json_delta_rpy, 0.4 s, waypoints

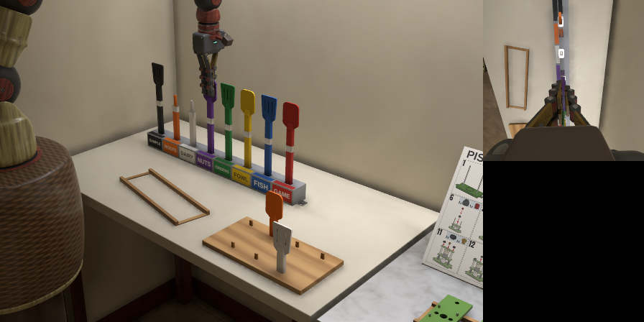R 672 -85 260, 0 1 -100, 100 0 0, 3. Base. Camera -670 -1440 889, 67 61 -42, 67 -74 0

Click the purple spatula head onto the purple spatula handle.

{"arm": {"position": {"x": -2.4, "y": 0.6, "z": -2.3}, "rotation": {"roll": -0.2, "pitch": 0.4, "yaw": 0.0}, "grip": 0.17}, "base": {"forward": 0.1, "left": 0.0, "turn_left": 0.0}}
